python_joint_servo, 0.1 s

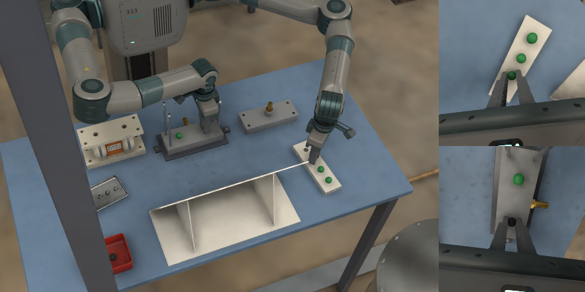R joints 100 9 -99 113 -85 77 14, 459 65 931, 0 4 -100, -100 3 0, 18. L joints 95 45 -100 82 94 -84 -105, 686 349 912, 0 0 -100, 62 -78 0, 20. Torso joints 671. Base. Camera 1532 -394 2420, -53 26 -81, 39 92 3
right.servo_j([1.737, 0.165, -1.735, 1.973, -1.483, 1.339, 0.245])
right.gripper.move(0.018)
left.servo_j([1.657, 0.791, -1.750, 1.436, 1.649, -1.459, -1.838])
left.gripper.move(0.020)
torso.move(0.671)
base.move(0.000, 0.000, 0.000)

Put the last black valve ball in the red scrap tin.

right.servo_j([1.755, 0.169, -1.718, 1.974, -1.459, 1.351, 0.241])
right.gripper.move(0.010)
left.gripper.move(0.010)
